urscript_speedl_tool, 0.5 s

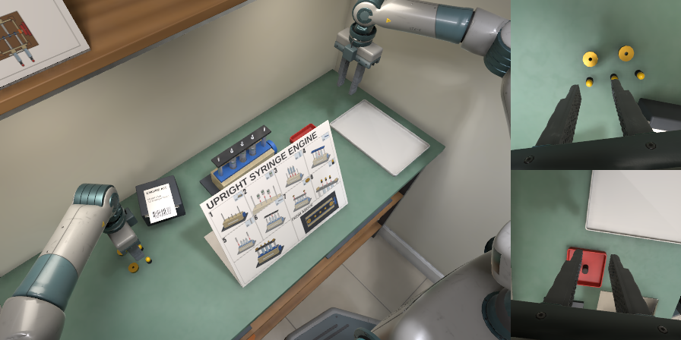R 286 757 829, 0 100 0, 64 0 -77, 38. L -325 881 344, 0 100 0, -64 0 76, 44. Base. Camera 977, 0 83 56, 100 0 0

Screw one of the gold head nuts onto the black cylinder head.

speedl(in_tool([-0.001, 0.000, 0.000, 0.00, 0.00, 0.00]), a=5) # right
rq_move(179) # right
speedl(in_tool([0.041, -0.006, 0.078, 0.00, 0.00, 0.00]), a=5) # left
rq_move(167) # left
set_base([0.000, 0.000, 0.000])
